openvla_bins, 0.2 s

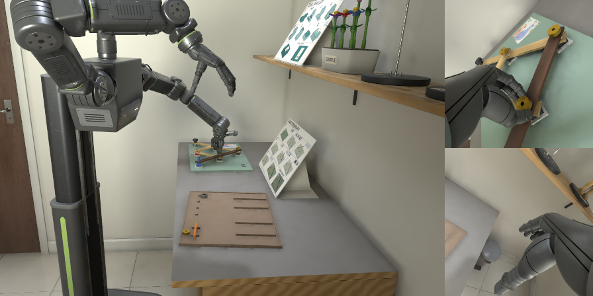R -27 -146 896, -3 95 30, 99 6 -8, 81, tips 13 -10 103, 18 89 104, 3 90 105, -11 90 102, -24 88 86. L -15 25 1896, -3 95 30, 16 30 -94, 18, tips 13 -24 104, 20 -55 105, 5 -54 105, -8 -34 54, -18 -33 49. Base. Camera 657, 3 -95 -30

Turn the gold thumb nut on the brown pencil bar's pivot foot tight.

128 128 128 128 128 128 255 128 128 128 128 128 128 128 128 128 128 128 128 128 128 128 127 128 128 127 185 145 7 128 126 127 128 130 127 128 130 128 128 128 128 128 128 128 128 128 128
